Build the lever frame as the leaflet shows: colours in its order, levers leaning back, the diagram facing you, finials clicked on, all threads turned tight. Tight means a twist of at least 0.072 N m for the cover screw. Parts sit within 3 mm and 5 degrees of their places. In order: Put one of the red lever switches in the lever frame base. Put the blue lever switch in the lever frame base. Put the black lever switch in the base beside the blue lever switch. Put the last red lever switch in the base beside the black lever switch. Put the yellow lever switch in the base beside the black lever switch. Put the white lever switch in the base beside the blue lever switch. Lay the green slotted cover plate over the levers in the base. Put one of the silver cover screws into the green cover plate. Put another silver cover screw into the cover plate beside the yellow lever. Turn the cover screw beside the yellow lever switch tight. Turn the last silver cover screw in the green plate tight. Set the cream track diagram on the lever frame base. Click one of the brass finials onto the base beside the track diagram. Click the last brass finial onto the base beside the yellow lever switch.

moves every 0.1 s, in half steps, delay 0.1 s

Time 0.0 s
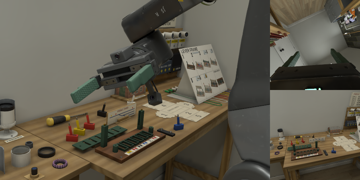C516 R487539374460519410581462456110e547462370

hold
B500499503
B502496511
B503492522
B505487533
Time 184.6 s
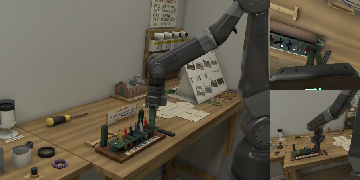C516 R522612518500600500533500594007e587491496

R503498501500608500500
R503498501500610500500
R503498501500610500500
R503498501500610500500
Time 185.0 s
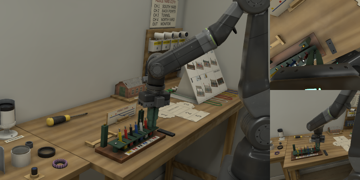C516 R523612518500600500592500539007e587491496

R503498501500608500500
R503498501500608500500
R503498501500610500500
R503498501500610500500
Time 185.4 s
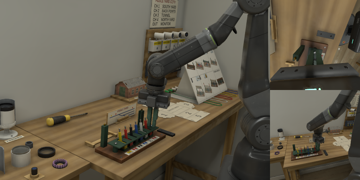C516 R523612518500600500591500458007e587491496

R503498501500610500500
R503498501500610500500
R500498500500602500500
R500498500500564500500
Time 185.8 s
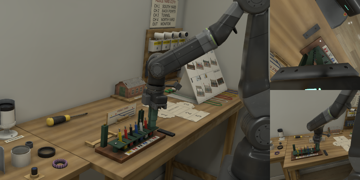C516 R523612518500600500530500405007e587491496

hold
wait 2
R500498500500500500510
R500498500501500502508
hold
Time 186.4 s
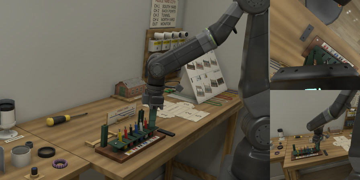C516 R523612518500600500512500401007e587491496

R500498500500500500500
hold
hold
hold
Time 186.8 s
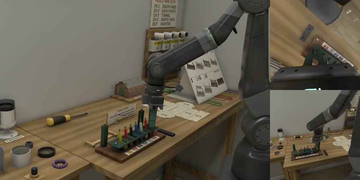C516 R522612518500600500512500401015e587491496

hold
R503480501500500500515
R503458501500496500500
R499438503500484500500
R495428507500472500500
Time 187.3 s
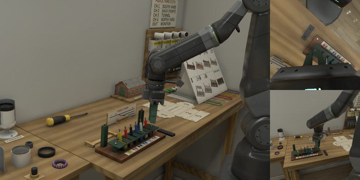C516 R523606518500600500515500401023e591490496

R483434519500466500500
R469452531500464500500
R453476547500464500500
R441492555500464500500
